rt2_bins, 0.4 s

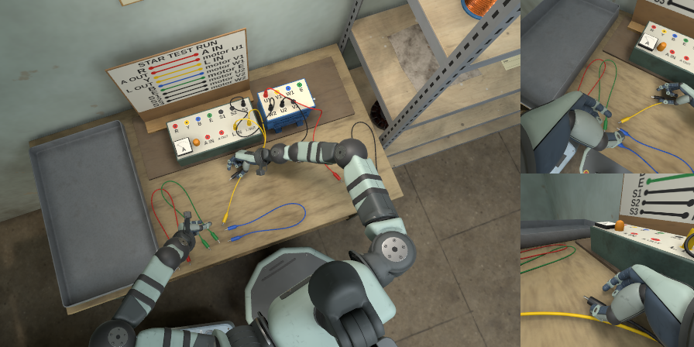R 560 -28 837, -18 68 -71, 96 27 1, 18, tips 13 18 104, 13 60 105, 5 37 62, -9 34 55. L 428 150 1010, -7 -75 -65, -56 -51 65, 18, tips 12 -18 104, 13 -61 105, 6 -36 62, -8 -34 55. Base. Camera 206 81 2268, 20 -13 -97, -54 -84 0

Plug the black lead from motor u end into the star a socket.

0 123 111 139 128 128 128 200 128 128 128 128 128 128 128 128 128 128 128 128 128 128 128 128 128 128 199 128 128 128 128 128 128 128 128 128 128 128 128 128 128 128
